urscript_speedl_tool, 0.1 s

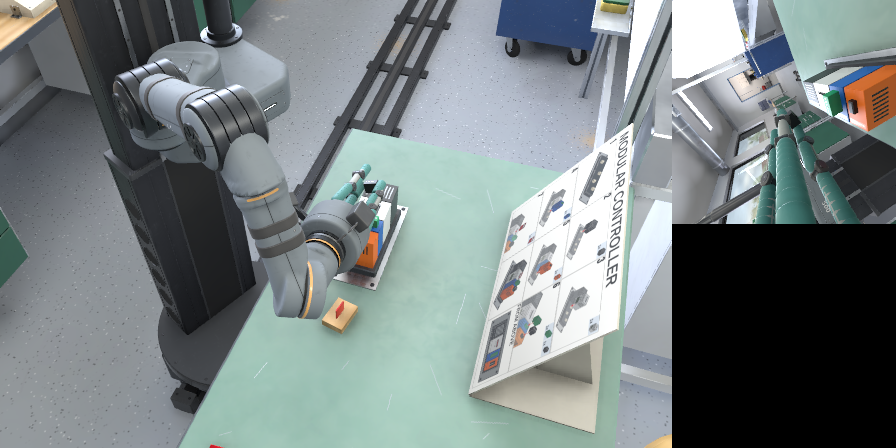R 34 757 792, 35 21 91, 24 92 -30, 28. Camera 934, -2 74 68, 100 3 0

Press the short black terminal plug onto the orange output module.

speedl(in_tool([0.005, 0.085, -0.117, 0.44, 0.09, 0.71]), a=5)
rq_move(255)
